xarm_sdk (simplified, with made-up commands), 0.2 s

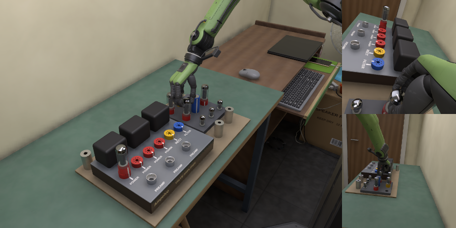R 408 -387 98, -8 24 -97, 95 32 0, 25, tips 15 24 124, 24 64 126, 7 64 126, -10 40 66. Base. Camera 635 435 653, -17 -80 -58, -98 21 -1
arm.set_servo_cartesian([408.0, -387.1, 98.3, 180.0, -14.8, 108.7])
arm.set_gripper_position(220)
arm.move_thumb(15.1, 24.4, 124.4)
arm.move_index(23.9, 64.1, 125.7)
arm.move_middle(6.6, 64.4, 125.7)
arm.move_ring(-10.0, 40.1, 66.1)
base.move(0.0, 0.0, 0.0)

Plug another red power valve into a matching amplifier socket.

arm.set_servo_cartesian([408.3, -387.2, 97.9, 180.0, -14.9, 108.7])
arm.set_gripper_position(76)
arm.move_thumb(15.6, 36.6, 121.4)
arm.move_index(22.9, 61.3, 124.2)
arm.move_middle(6.1, 58.9, 123.1)
arm.move_ring(-10.0, 40.1, 64.1)
